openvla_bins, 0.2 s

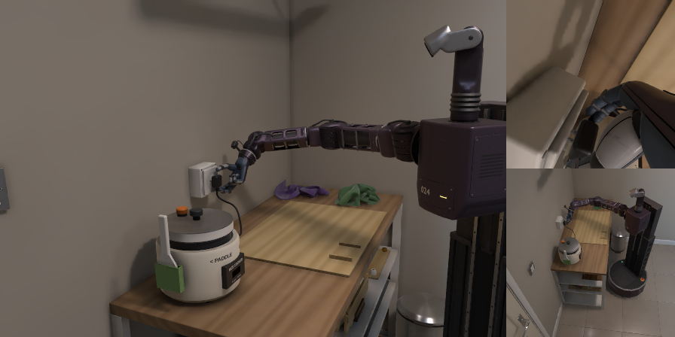R -113 36 1453, -74 21 -65, 7 97 23, 55, tips 11 6 104, 19 74 106, 5 73 105, -9 36 49, -18 34 45. Base. Camera 588, -3 -97 -22

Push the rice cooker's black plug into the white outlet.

128 128 128 128 128 128 177 128 129 128 128 127 128 128 129 128 128 127 129 129 128 130 128 128 128
